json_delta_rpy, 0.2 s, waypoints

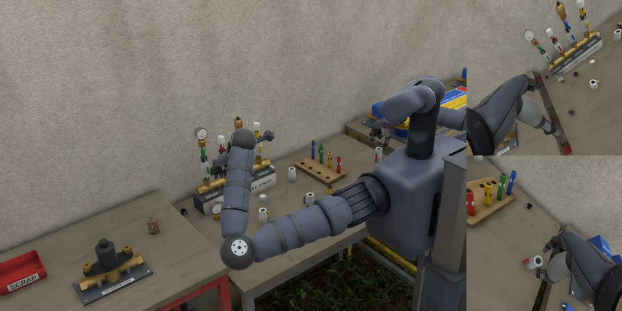R 564 -400 85, 1 1 -100, 100 9 1, 23, tips 15 21 124, 15 73 125, 6 44 74, -10 41 65, -21 39 59. L 436 375 285, 0 0 -100, -100 0 0, 96, tips 15 12 123, 21 -106 124, 4 -106 125, -13 -107 122, -28 -104 102. Base. Camera -756 1034 1173, 75 -42 -50, -53 -85 -8

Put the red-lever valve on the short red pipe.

{"right": {"position": {"x": 1.8, "y": 0.0, "z": -17.6}, "rotation": {"roll": 0.0, "pitch": -0.1, "yaw": 0.1}, "grip": 0.19, "thumb": {"thumb_x": 0.0, "thumb_y": 3.5, "thumb_z": 0.0}, "index": {"index_x": 0.0, "index_y": -4.5, "index_z": 0.0}, "middle": {"middle_x": -0.1, "middle_y": 0.2, "middle_z": 0.3}, "ring": {"ring_x": -0.1, "ring_y": 0.0, "ring_z": -0.6}, "little": {"little_x": 0.4, "little_y": 0.0, "little_z": 0.0}}, "left": {"position": {"x": 0.0, "y": -0.1, "z": 0.0}}}
